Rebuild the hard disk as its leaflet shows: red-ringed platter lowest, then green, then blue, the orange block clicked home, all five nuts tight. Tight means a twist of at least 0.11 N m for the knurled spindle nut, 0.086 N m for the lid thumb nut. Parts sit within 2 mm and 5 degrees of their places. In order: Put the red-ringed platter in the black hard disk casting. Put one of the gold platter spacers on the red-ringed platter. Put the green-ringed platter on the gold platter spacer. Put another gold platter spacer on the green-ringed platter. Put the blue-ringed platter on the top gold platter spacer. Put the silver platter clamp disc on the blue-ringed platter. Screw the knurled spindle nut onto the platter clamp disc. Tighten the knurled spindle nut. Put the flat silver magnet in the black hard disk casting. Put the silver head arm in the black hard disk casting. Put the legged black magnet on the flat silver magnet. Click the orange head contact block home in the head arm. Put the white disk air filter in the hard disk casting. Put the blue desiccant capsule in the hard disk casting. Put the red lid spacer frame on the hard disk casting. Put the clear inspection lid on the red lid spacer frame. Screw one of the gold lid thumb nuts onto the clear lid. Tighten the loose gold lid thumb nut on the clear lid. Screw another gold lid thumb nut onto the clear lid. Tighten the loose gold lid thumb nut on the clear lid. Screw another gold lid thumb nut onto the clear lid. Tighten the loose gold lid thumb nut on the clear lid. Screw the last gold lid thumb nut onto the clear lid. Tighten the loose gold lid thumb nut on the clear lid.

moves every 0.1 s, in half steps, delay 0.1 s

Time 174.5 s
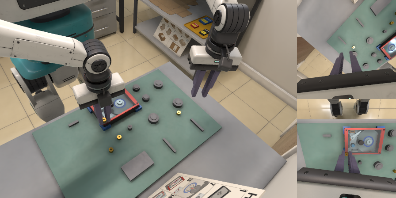C551 R478648343500600500591500540013e416545319 L553628359499600500400499496024e541561434

R500500500500606500500
R500500500499606502500
R500500500499604502500
R500500500500596500510
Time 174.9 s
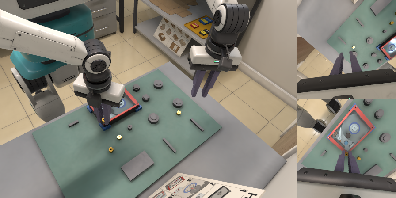C551 R478648343500600500589500453013e418539323 L553628359499600500400499496024e541561434

R500500500500560500506
R500500500500522500500
hold
R500500500500492500500
